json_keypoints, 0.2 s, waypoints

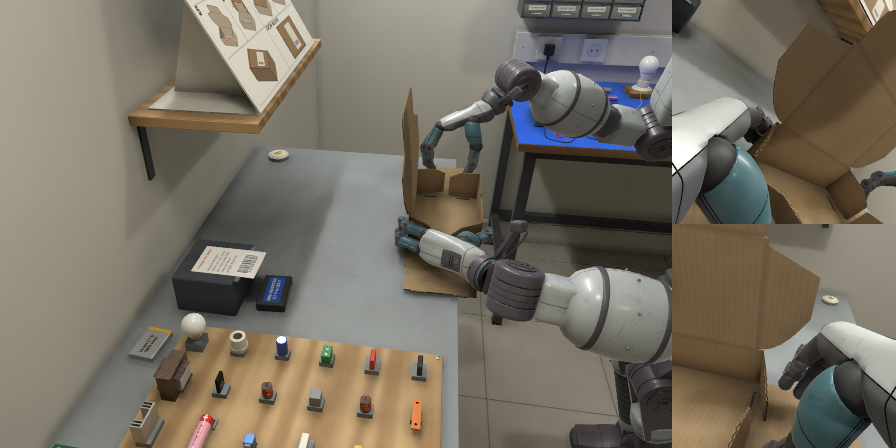R 560 -166 857, 8 40 -91, 99 -14 3, 63, tips 21 16 154, 30 99 155, 6 99 155. L 569 73 842, -2 -97 -24, -100 2 1, 119, tips 21 27 144, 30 -144 145, 6 -140 148. Base. Camera 626 1035 1467, 14 -82 -55, -99 -17 -1
{"right": {"points": [550.1, -213.3, 966.8, 519.1, -160.0, 855.9, 601.0, -171.4, 858.4], "thumb": [21.4, 15.9, 153.7], "index": [29.6, 99.1, 154.9], "middle": [5.6, 98.9, 154.7]}, "left": {"points": [571.6, 189.8, 871.0, 499.9, 74.6, 842.7, 638.8, 72.3, 841.0], "thumb": [21.0, 27.1, 143.8], "index": [29.7, -143.9, 144.5], "middle": [6.0, -140.2, 148.5]}, "base": [0.0, 0.0, 0.000]}

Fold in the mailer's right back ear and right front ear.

{"right": {"points": [546.5, -208.1, 962.8, 517.6, -155.9, 852.0, 592.8, -164.5, 854.2], "thumb": [21.4, 19.9, 153.7], "index": [29.6, 95.4, 154.9], "middle": [5.6, 95.5, 154.7]}, "left": {"points": [572.3, 189.1, 871.1, 501.0, 73.9, 842.7, 639.0, 71.5, 841.1], "thumb": [22.0, 1.7, 151.4], "index": [29.6, -128.0, 150.2], "middle": [6.0, -132.4, 149.3]}}
